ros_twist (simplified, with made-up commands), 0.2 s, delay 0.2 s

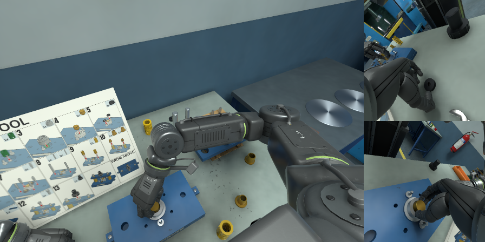R 299 -41 63, 0 0 -100, -51 86 0, 20, tips 12 21 105, 20 54 106, 6 53 106, -9 36 47, -18 35 43. L 306 199 12, 0 0 -100, 49 87 0, 26, tips 13 -13 90, 13 -66 91, 5 -36 63, -8 -34 56, -18 -32 50. Base. Head -27 46. Camera 125 -37 555, 62 -32 -72, -46 -89 0

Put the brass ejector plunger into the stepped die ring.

right_twist: {linear: {x: 0.001, y: -0.001, z: 0.006}, angular: {x: 0.00, y: 0.00, z: 0.00}}
right_gripper: {position: 0.022}
right_thumb: {thumb_x: -0.002, thumb_y: -0.034, thumb_z: 0.005}
right_index: {index_x: 0.002, index_y: 0.019, index_z: 0.003}
right_middle: {middle_x: 0.000, middle_y: 0.020, middle_z: 0.003}
right_ring: {ring_x: 0.000, ring_y: 0.000, ring_z: 0.000}
right_little: {little_x: 0.000, little_y: 0.000, little_z: 0.000}
left_twist: {linear: {x: -0.001, y: 0.000, z: -0.025}, angular: {x: 0.00, y: 0.00, z: 0.00}}
left_gripper: {position: 0.018}
left_thumb: {thumb_x: 0.002, thumb_y: -0.006, thumb_z: 0.000}
left_index: {index_x: 0.003, index_y: 0.012, index_z: 0.000}
left_middle: {middle_x: 0.000, middle_y: 0.000, middle_z: 0.000}
left_ring: {ring_x: 0.000, ring_y: 0.000, ring_z: 0.000}
left_little: {little_x: 0.000, little_y: 0.000, little_z: 0.000}
cmd_vel: {linear: {x: 0.000, y: 0.000}, angular: {z: 0.00}}
head: {pan: 0.00, tilt: 0.00}
